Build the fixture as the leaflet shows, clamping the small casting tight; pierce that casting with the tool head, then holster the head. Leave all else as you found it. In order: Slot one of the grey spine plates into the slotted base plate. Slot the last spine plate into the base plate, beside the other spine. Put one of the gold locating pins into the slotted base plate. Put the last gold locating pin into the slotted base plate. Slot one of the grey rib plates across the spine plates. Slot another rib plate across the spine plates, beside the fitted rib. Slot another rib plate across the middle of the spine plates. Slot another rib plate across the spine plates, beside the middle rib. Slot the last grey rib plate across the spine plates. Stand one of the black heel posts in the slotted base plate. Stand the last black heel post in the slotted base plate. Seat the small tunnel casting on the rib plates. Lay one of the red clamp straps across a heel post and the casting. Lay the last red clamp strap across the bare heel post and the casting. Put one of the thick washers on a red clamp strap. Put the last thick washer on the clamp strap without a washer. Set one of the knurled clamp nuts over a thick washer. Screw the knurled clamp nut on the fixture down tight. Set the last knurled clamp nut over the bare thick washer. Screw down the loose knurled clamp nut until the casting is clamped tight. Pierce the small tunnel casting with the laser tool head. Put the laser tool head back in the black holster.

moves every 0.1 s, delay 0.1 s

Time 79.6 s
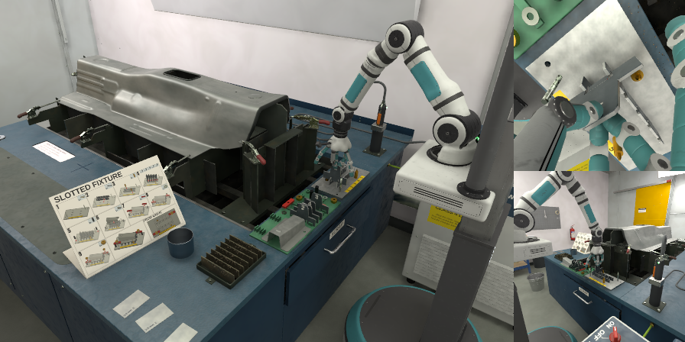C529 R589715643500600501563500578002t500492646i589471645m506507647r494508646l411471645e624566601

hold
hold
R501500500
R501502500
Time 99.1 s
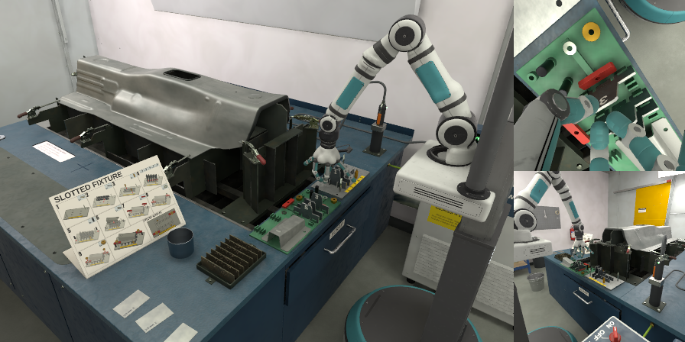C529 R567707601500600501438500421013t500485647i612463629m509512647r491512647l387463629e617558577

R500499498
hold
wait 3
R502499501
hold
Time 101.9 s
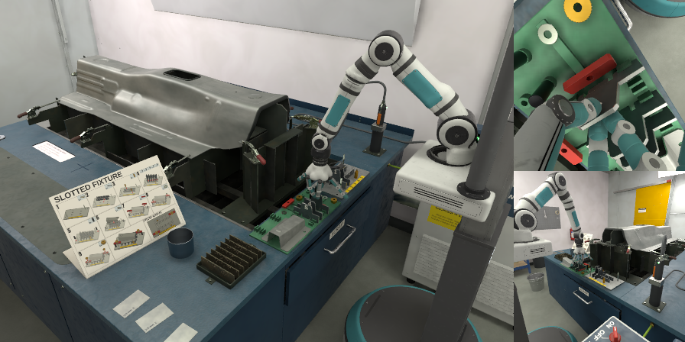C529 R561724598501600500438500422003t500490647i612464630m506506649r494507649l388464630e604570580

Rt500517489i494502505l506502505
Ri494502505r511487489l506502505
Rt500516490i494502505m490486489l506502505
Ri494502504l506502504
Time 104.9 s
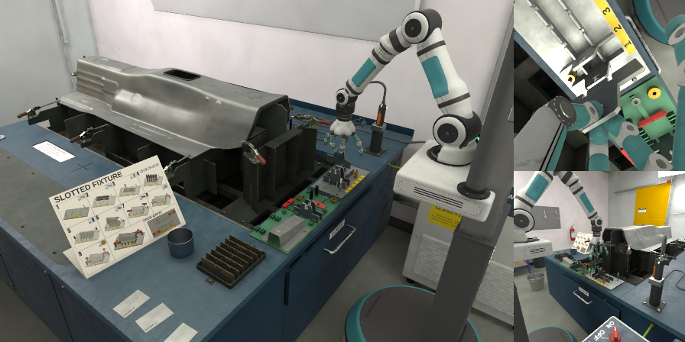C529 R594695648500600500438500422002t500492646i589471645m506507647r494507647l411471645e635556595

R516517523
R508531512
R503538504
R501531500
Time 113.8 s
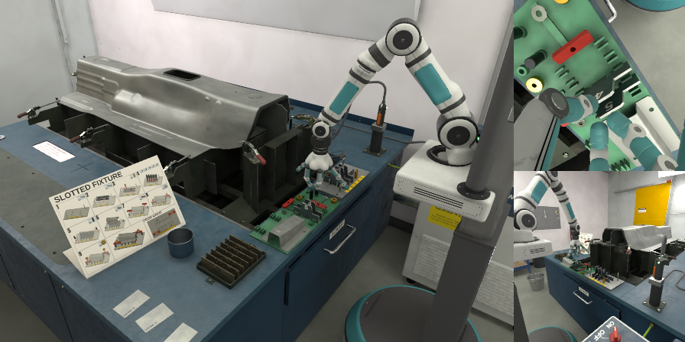C529 R559707590499600499438499422015t500485647i612463629m509512647r491512647l387464629e613560572

hold
R499503499
R496508498
R491516496501499500500
R489522495
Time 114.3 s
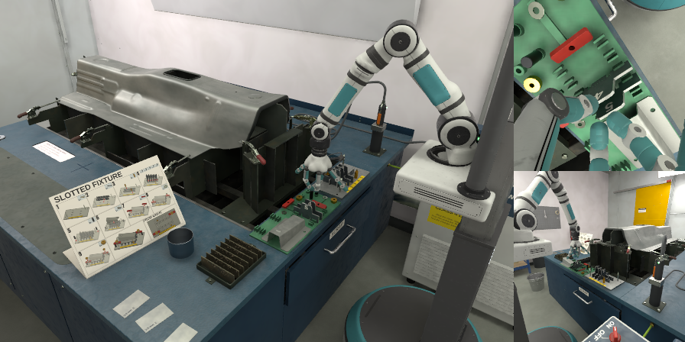C529 R557710589500600499438499422015t500485647i612463629m509512647r491512647l387464629e611561572

R491525496
R494523498500500500500
R497519499
R500514499
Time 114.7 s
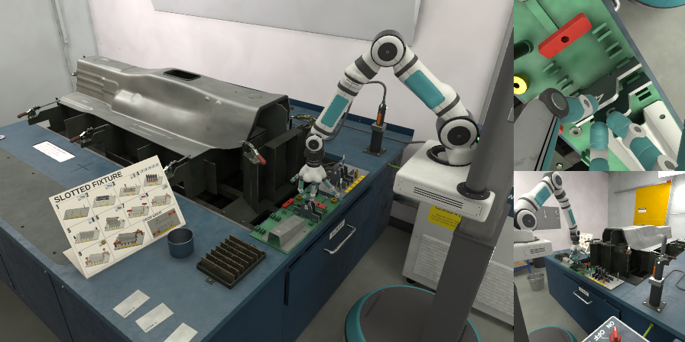C529 R553721588500600500439500421015t500485647i612463629m509512647r491512647l387464629e603569573

R501510500
R502507500
R502503500
R501500500
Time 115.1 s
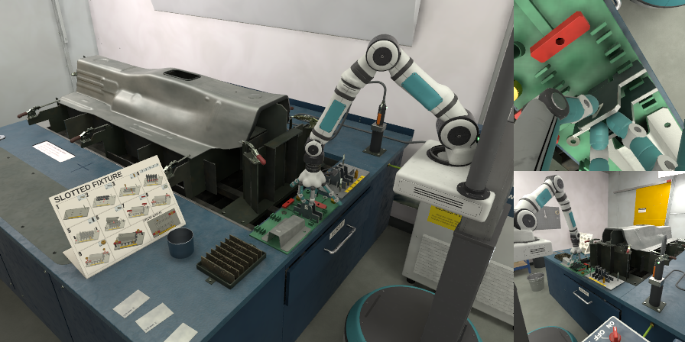C529 R553725588500600500439500421015t500485647i612463629m509512647r491512647l387464629e599572574

Rt500502500m498498500r502498500
Rt500505500m497496500r504496500
Rt500505500m496495500r504495500
Rt500505500m496495499r504495499
Rt500505500m495494501r505494501
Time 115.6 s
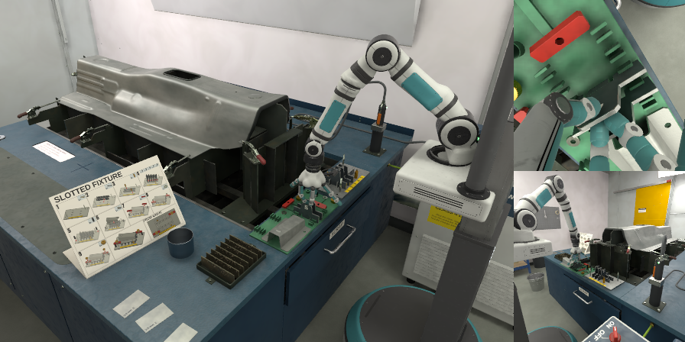C529 R553725588500600500439500421006t500489647i612463629m507509648r493509648l387464629e599572574

Rt500503498m495494500r505493500
Rt500509494i498501502m493492493r506492493l503501503
Rt500515489i495502505m490487487r510487487l505501504
Rt500518488i494502505m489487486r511487486l506502505
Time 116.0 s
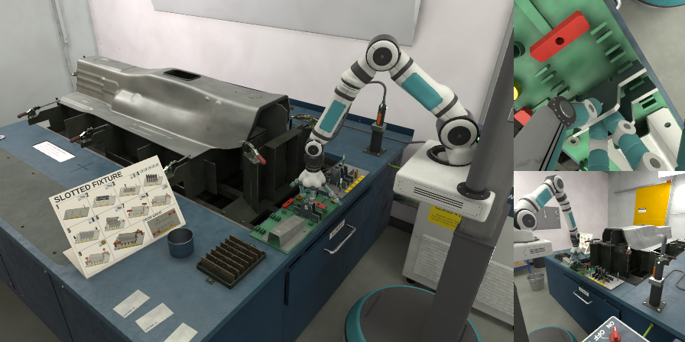C529 R553725588500600500439500421002t500490647i612464630m506507649r494506649l389464630e599573574

Rt500518489i494502505m489486488r511486488l506502505
Rt500516490i494502505l506502505
Ri494502505l506502504
Ri494502505l506502504
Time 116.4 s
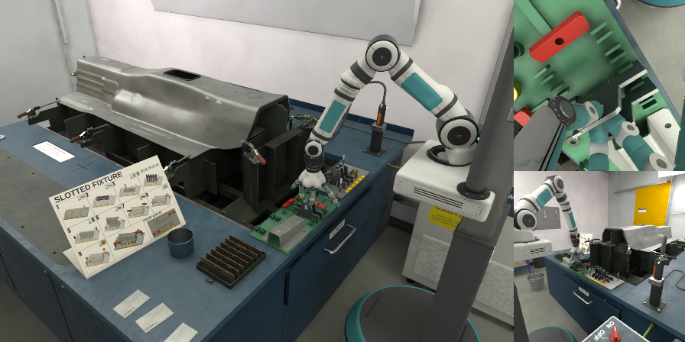C529 R553725588500600500439500421002t500492646i605466636m506507647r494507647l396466636e599573574

Rt500516490i496501503l506502504
Rl507502504
R501495500l507502504
R501490500l507502504
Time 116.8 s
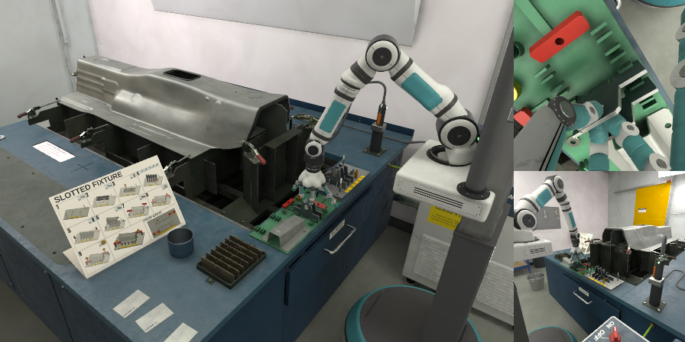C529 R553725588500600500439500421002t500492646i600467640m506507647r494507648l404469641e600572574

R501483500
R501476500l504502502
R503469503
R506464506
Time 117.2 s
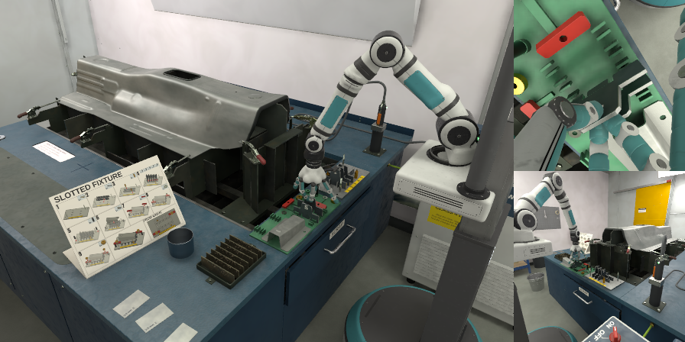C529 R553719588500600500439500421002t500492646i600467640m506507647r494507648l409470644e603568573

R512468516
R521477530
R528486540
R531489545
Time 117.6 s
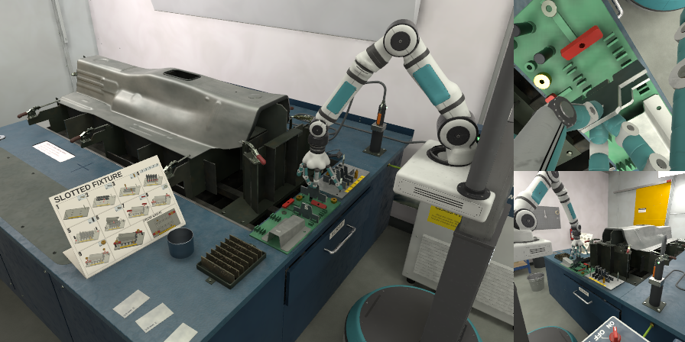C529 R558707595500600500439500421002t500492646i600467640m506507648r494507648l411471645e613560574

R533490547t500517489m489486489r511486489
R533489548
R534490547
R534490547
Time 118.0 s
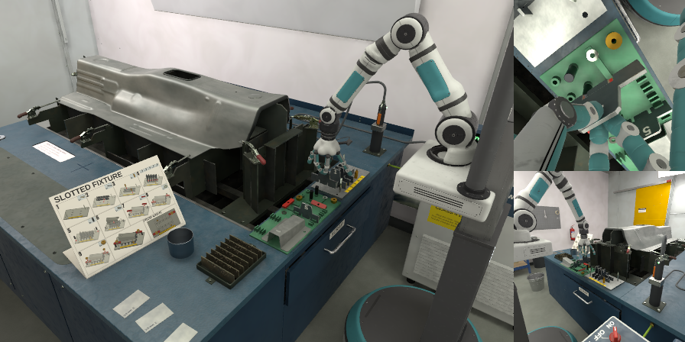C529 R573702617499600500439499421002t500492646i600467640m506508648r494508648l411471645e624557584

R533490547
R533490548
R533490548
R533490548
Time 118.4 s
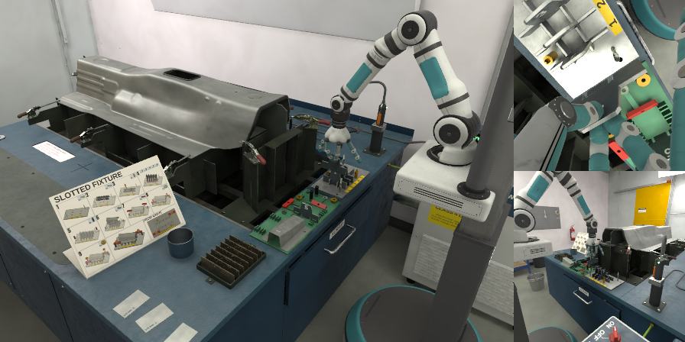C529 R587698638499600499439499421002t500492646i600467640m506508648r494508648l411471645e632556592

R533491546
R531493545
R526501538
R519513527
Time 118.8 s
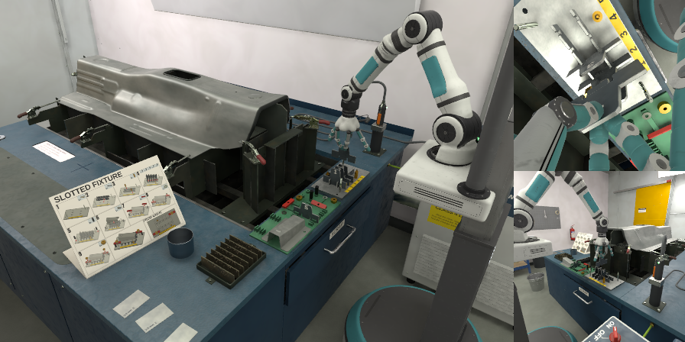C529 R599696656500600499439499421002t500492646i600467640m506508648r494508648l411471645e637558598

R512526515
R505536506
R502534501
R500524499t500517488r510486490
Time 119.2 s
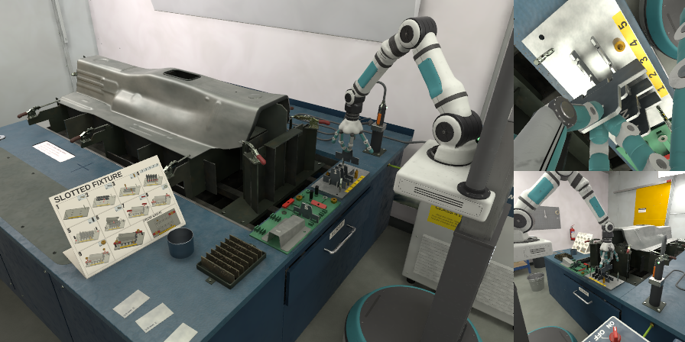C529 R605706664500600499439499421002t500492646i600467640m506508648r494508648l411471645e636565607

R500512499501501500500
hold
hold
hold
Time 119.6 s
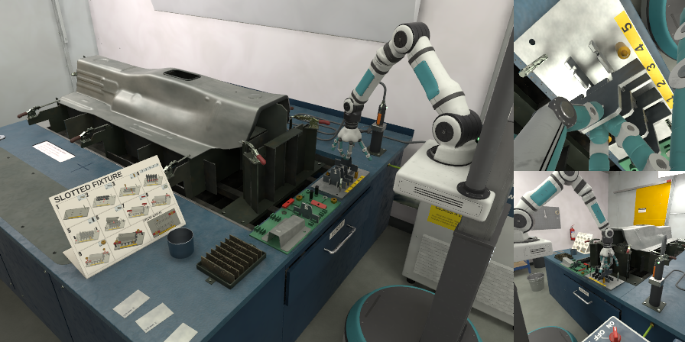C529 R605714664500600500438500421002t500493645i600467640m506508648r494508648l411471645e634568611

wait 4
R500499499
hold
hold
hold
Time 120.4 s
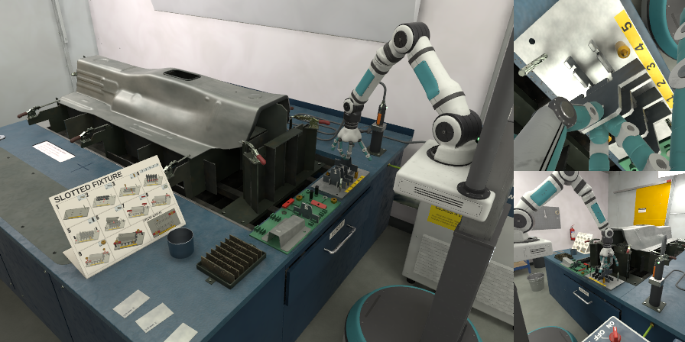C529 R604714664500600500438500421002t500493645i600467640m506508648r494508648l411471645e633569611

R503501500498500502500
R504505500497499504500
R503507500497499504500
R502507500
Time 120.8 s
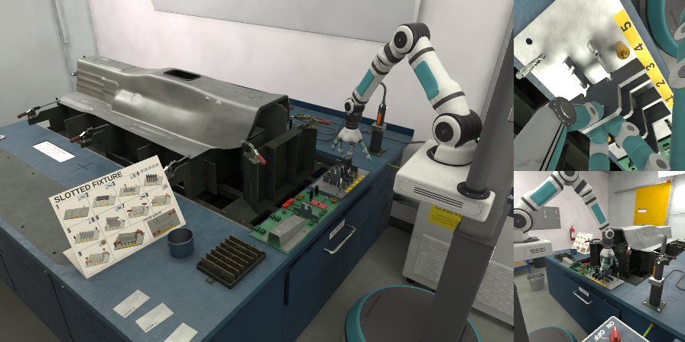C529 R605715664497600498439497421002t500493645i600467640m506508648r494508648l411471645e634569612

R501507500
R501506499
hold
hold
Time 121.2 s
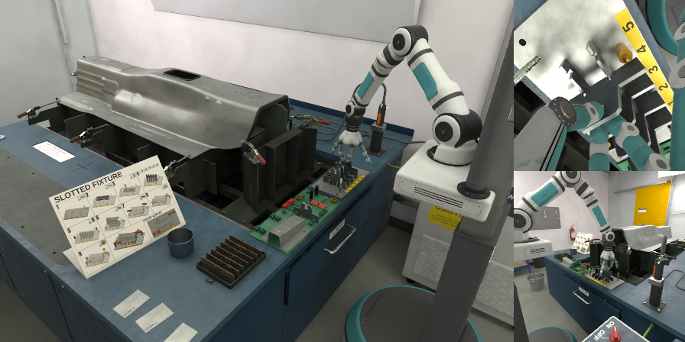C529 R605719664496600496439494421002t500493645i600467640m506508648r494508648l411471645e634572614

hold
R501500500499501502500t500517488m489486490r511486490
R501502500
R501503499499500502500
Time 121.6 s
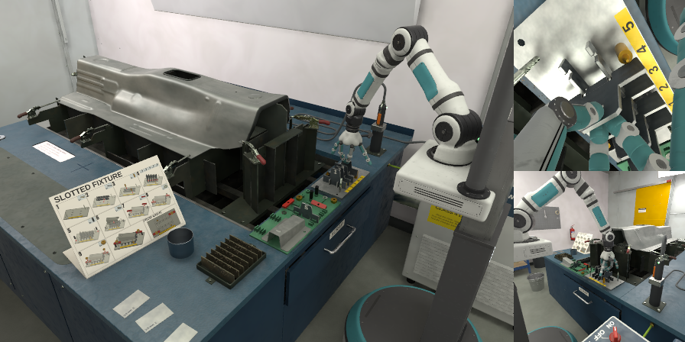C529 R605719664495600496439493421002t500493645i600467640m506508648r494508648l411471645e634572615

R500504499
R501502499500500500500
R501501499
hold
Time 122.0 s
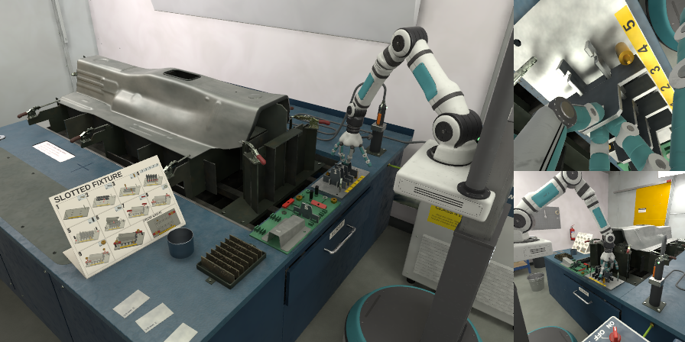C529 R605720664493600495438492422002t500494645i600467640m506509648r494508648l411471645e634573616

hold
R501499500
R501496500
R501495499
R501494499
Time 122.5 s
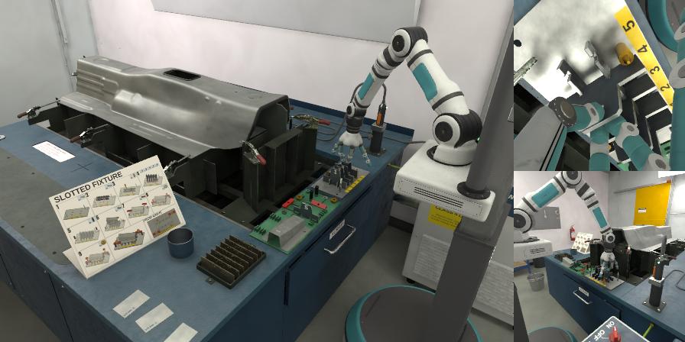C529 R605720664493600495438492422002t500494645i600467640m506509648r494509649l411471645e635573615

R501495499
hold
hold
Rt500516489m488485488r512485488
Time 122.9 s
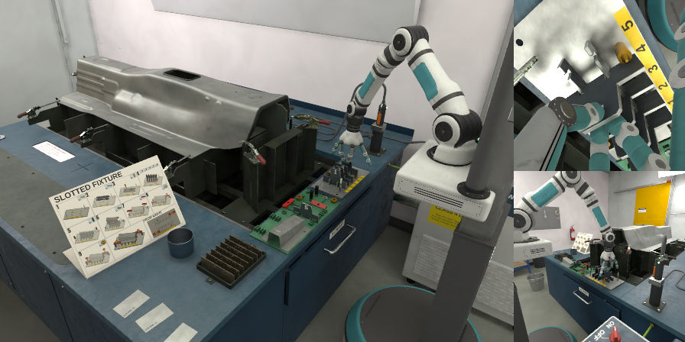C529 R605719664493600495438492422002t500494645i600467640m506509648r494509649l411471645e635572615

hold
hold
R501499500498500502500
R501500500495500503500
R501501501494500504500
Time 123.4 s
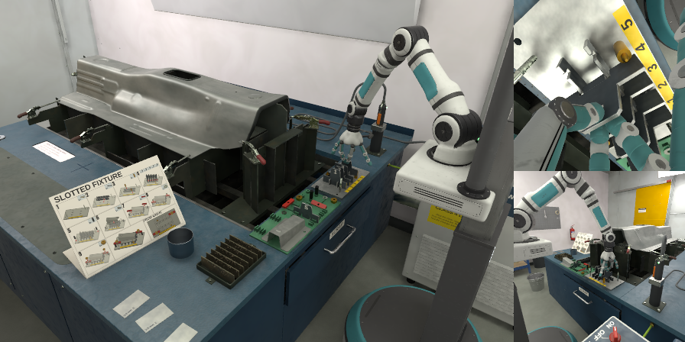C529 R605719664492599493439489422002t500493645i600467640m506509648r494508648l411471645e635572615

R501502501495500504500
R501503500
R500503499499500501500
R500502499
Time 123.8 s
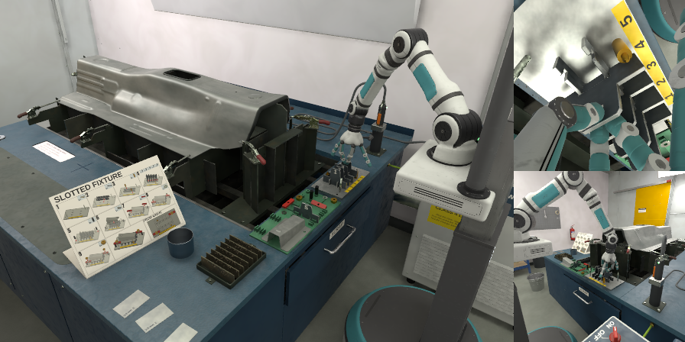C529 R605720664488598487439482423002t500493645i600467640m506509648r494508648l411471645e636575618

hold
hold
hold
R501501499
R501505499
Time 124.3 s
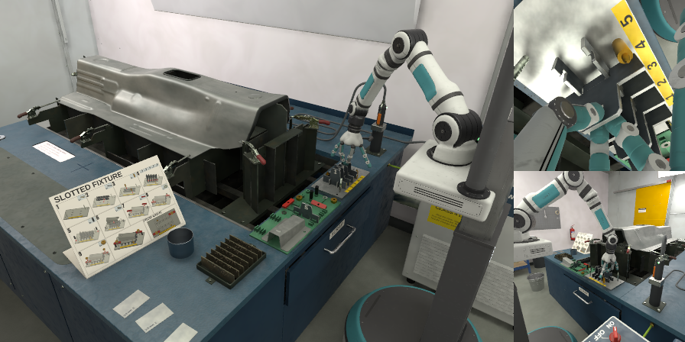C529 R605721664488598486439482423002t500493645i600467640m506509648r494508648l411471645e636576619

R501507500
R501505500
R501502499
hold
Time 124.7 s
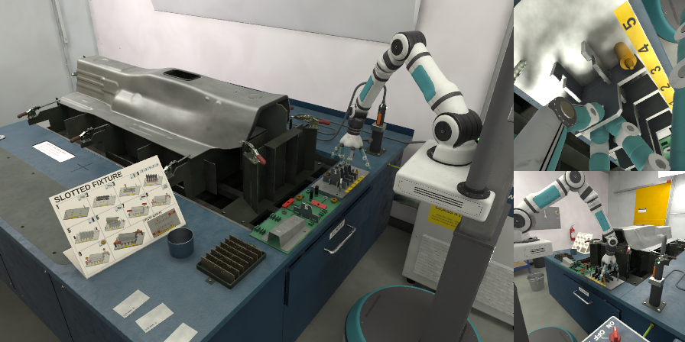C529 R605724664488598486439482423002t500494645i600467640m506509648r494508648l411471645e636578620

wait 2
R500499499t500512493m491489492r509489492
Rt500504498m497496498r503496498
Rt500500499m500501500r500501500
Rt500500499
Rt500499499m500500499r500500499
Rt500499500m500500499r500500499
Rt500497500m501502499r499502499
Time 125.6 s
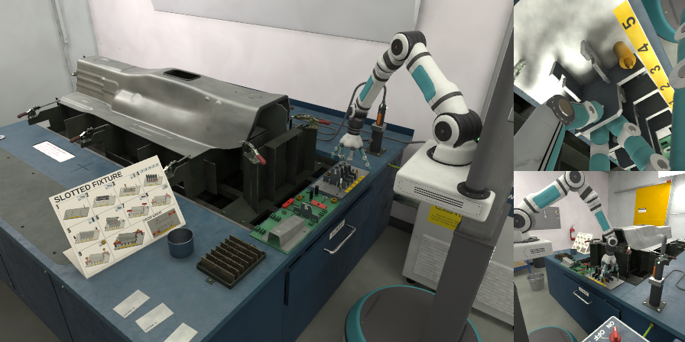C529 R605724664488598486439482423007t500491645i600467640m507510649r493510649l411471645e636578620

Rt500492501i504499497m503505499r497505499l492497496
Rt500492501i508497493m503503499r497503499l487496493
Rt500495501m502502499r498502499l487495492
Rt500500501i506498495m501500499l488496491
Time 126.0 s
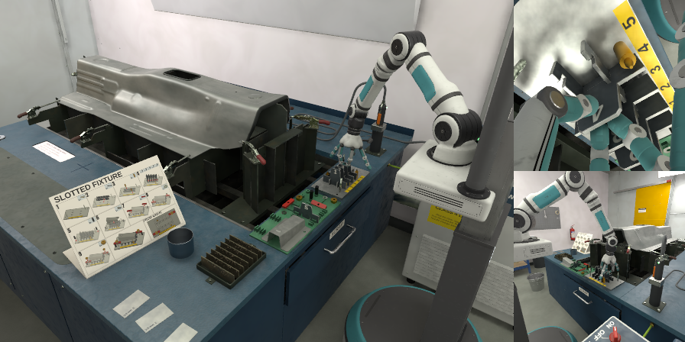C529 R605724664488598486439482423017t500483646i603466638m510514647r490513647l400468639e636578620

Rl489496492
Ri511497491
Rr501499500l495498496
Ri508498493
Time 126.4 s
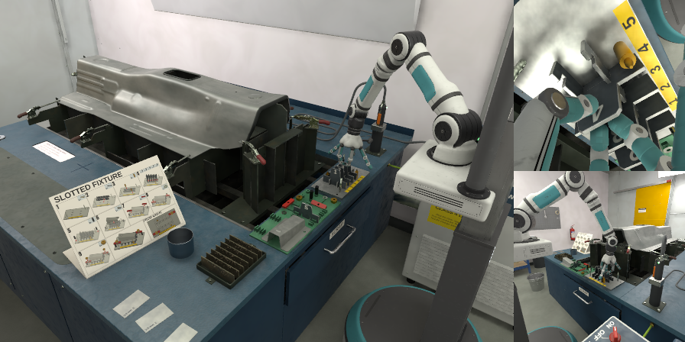C529 R605724664488598486439482423016t500485647i609464633m510513646r490514647l389464631e636577620

R501498499t500499500
R501494499l499500499
R501488499i501500499
R501480499l499500499
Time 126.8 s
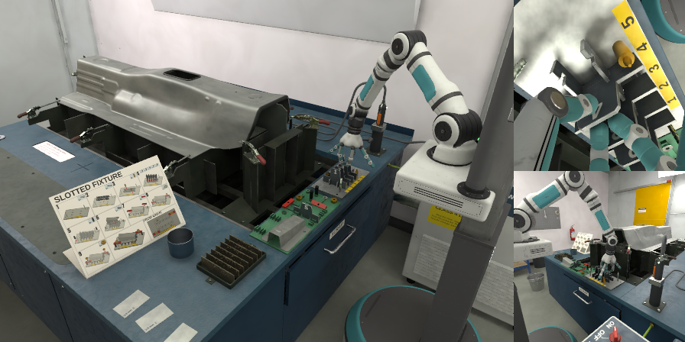C529 R605722664488598486439482423016t500484647i613464629m510513646r491513647l388464630e636577620

R499475498t500501500m499499500
R494478490t500503499i500500499m499498499r502498499l499499499
R488485480501500499500t500506497i499500501m497496498r503495497l501500500
R479491467502500498500t500501500i502499498m499500500r501499500l498499498
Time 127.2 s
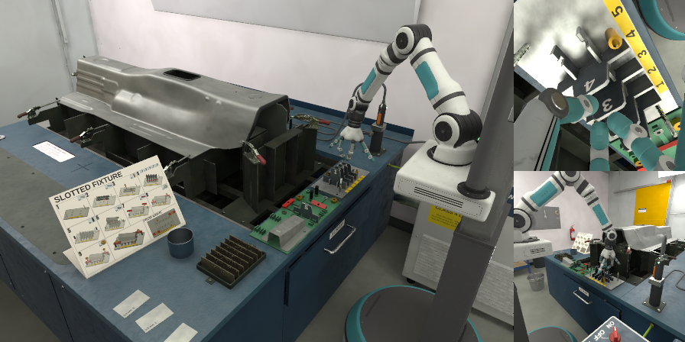C529 R604713661488598487439482423013t500486646i610465632m509512646r492512646l389464631e637571615

R472495457502500498500t500498501r499501501
R470497451502500498500m501501501
R470497450502500498500
R469496451502500498500
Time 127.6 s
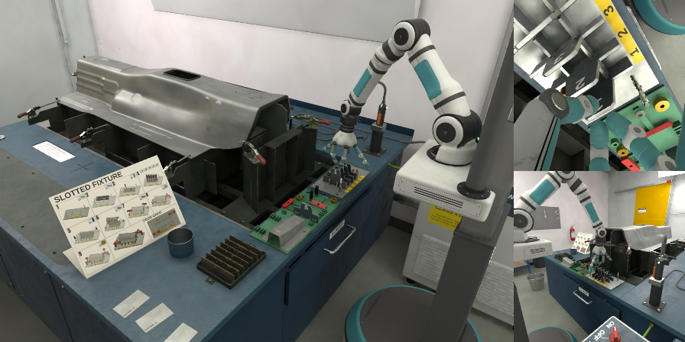C529 R590712640492599491439488422013t500485646i612464630m509512646r492511647l387463629e629564602

R469496451502500498500
R469497451502500498500
R469497451502500499500
R470497451502500499500
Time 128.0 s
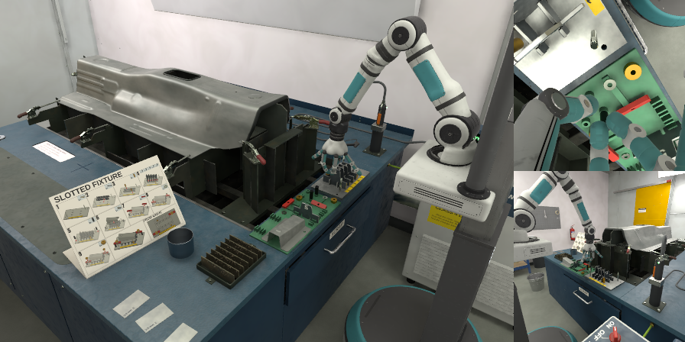C529 R578710622495600494438492422013t500485646i612464630m509512646r492512647l387463629e623561592

R470497451502500498500
R469497451502500498500
R469497452501500499500
R472497456501500499500
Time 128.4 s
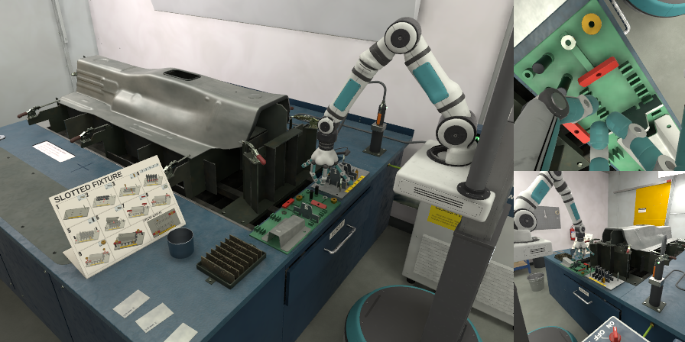C529 R564710600498600498438497422013t500485646i612464630m509512646r492512647l387463629e615560580

R477497462501500499500
R484497473501500499500
R491498484
R496499493
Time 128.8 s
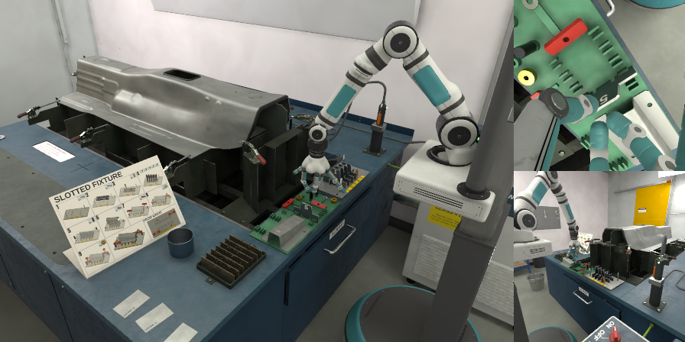C529 R554709585500600501438500422013t500485646i612464630m509512646r492512647l387463629e610561570

hold
hold
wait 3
R502499500
hold
